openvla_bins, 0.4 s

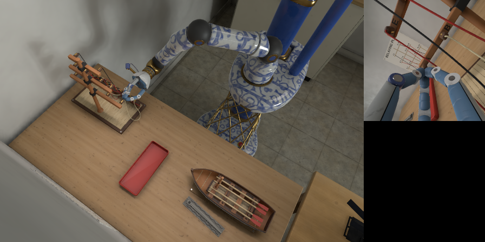R -250 -110 1155, -55 72 -42, -5 47 88, 0, tips 0 -6 147, 7 4 147, -7 5 147. Base. Camera 1152, 6 -47 -88

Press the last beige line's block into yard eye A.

119 138 121 128 128 128 23 128 142 119 113 119 115 143 119 115 128 128 128
